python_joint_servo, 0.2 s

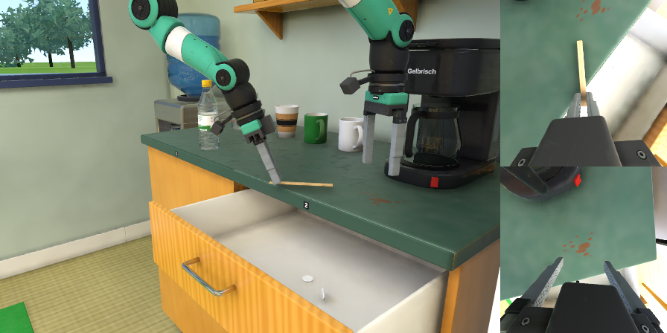R joints -15 42 12 0 -54 15, 385 -97 82, 0 0 -100, 0 -100 0, 80. L joints -40 -10 72 -8 -39 21, 219 43 26, 36 -18 -92, -42 -91 1, 11. Torso joints 597. Base. Camera -48 -734 286, 25 93 -28, 97 -26 -1
right.servo_j([-0.260, 0.733, 0.212, 0.001, -0.944, 0.259])
right.gripper.move(0.080)
left.servo_j([-0.705, -0.168, 1.251, -0.148, -0.689, 0.365])
left.gripper.move(0.011)
torso.move(0.597)
base.move(0.000, 0.000, 0.000)

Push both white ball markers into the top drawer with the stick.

right.servo_j([-0.261, 0.734, 0.211, 0.000, -0.945, 0.261])
left.servo_j([-0.413, -0.193, 1.271, 0.020, -0.664, -0.035])
left.gripper.move(0.000)
